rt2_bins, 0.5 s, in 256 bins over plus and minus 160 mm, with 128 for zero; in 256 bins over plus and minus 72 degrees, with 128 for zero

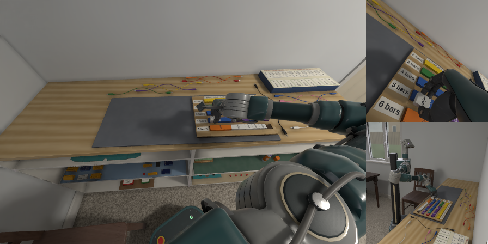R 372 -378 68, 4 -2 -100, 83 -55 5, 21, tips 15 28 124, 24 64 125, 6 64 125, -10 42 56, -22 42 51. Base. Head -32 52. Camera 114 -45 546, 52 -32 -79, -53 -85 0

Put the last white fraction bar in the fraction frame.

0 62 37 128 128 127 133 239 128 128 128 128 128 128 128 128 128 128 128 128 128 128 128 128 128 128 128 128
